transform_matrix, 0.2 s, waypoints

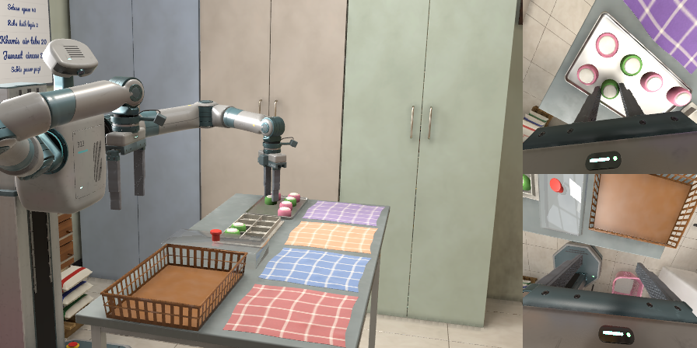R 403 -332 202, 0 0 -100, 0 -100 0, 128. L 619 428 31, 0 0 -100, 66 -75 0, 44. Base. Camera 1005 -1646 569, -20 96 -21, 98 20 2
right matrix: 1.000 0.000 -0.003 0.403 0.000 -1.000 0.001 -0.332 -0.003 -0.001 -1.000 0.202; gripper: 0.128
left matrix: 0.752 0.659 0.002 0.619 0.659 -0.752 0.004 0.428 0.004 -0.002 -1.000 0.031; gripper: 0.044
base: 0.000 0.000 0.000

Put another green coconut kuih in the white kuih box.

right matrix: 1.000 0.001 -0.002 0.403 0.001 -1.000 0.000 -0.332 -0.002 0.000 -1.000 0.202
left matrix: 0.752 0.659 0.001 0.619 0.659 -0.752 0.004 0.429 0.004 -0.002 -1.000 0.040; gripper: 0.043
